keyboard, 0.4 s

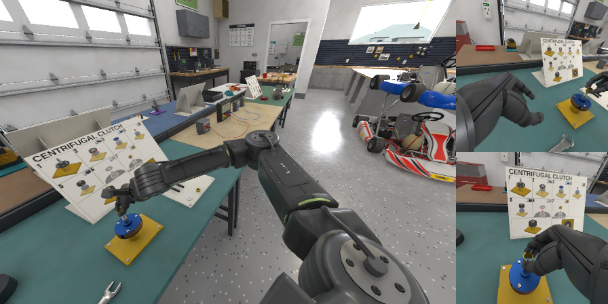R -320 394 289, -46 84 -30, -55 -1 83, 12, tips 12 25 104, 20 50 106, 5 50 105, -8 34 52, -17 32 46. L -424 341 42, 41 67 62, 83 1 -55, 18, tips 13 -18 105, 12 -61 106, 5 -37 62, -8 -33 55, -18 -33 50. Base. Camera 544, 0 54 84, 100 0 0

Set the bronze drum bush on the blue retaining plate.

R> f17 j1 x12
